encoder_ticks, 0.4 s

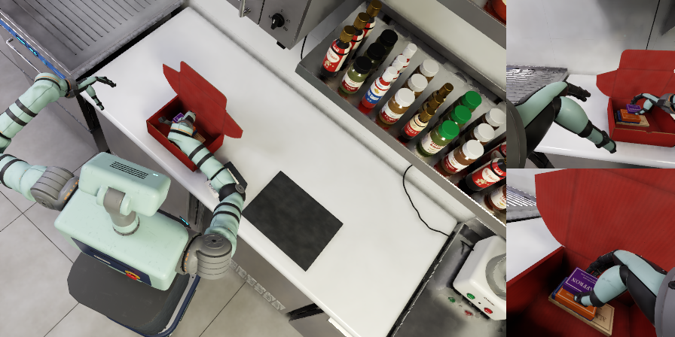R joints 57 6 -58 76 34 -83 124, 533 117 117, 18 42 -89, 96 -28 6, 38, tips 13 13 105, 18 64 105, 3 64 105. L joints -6 69 20 120 107 -66 63, 405 341 290, 12 -70 -70, -99 -17 0, 81, tips 13 10 103, 18 -89 104, 3 -90 105. Torso joints 356. Base. Camera -206 -268 1575, 42 3 -91, 40 -90 16
2698,2120,1385,2914,2432,1101,3455,38,13,13,105,18,64,105,3,64,105,1983,2827,2279,3417,3270,1295,2766,81,13,10,103,18,-89,104,3,-90,105,356,0,0,2048

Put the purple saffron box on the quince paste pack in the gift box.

2689,2099,1360,2842,2386,1177,3447,24,14,30,101,18,53,103,3,57,104,1983,2828,2280,3418,3270,1295,2767,81,13,10,103,18,-89,104,3,-89,105,356,0,0,2048
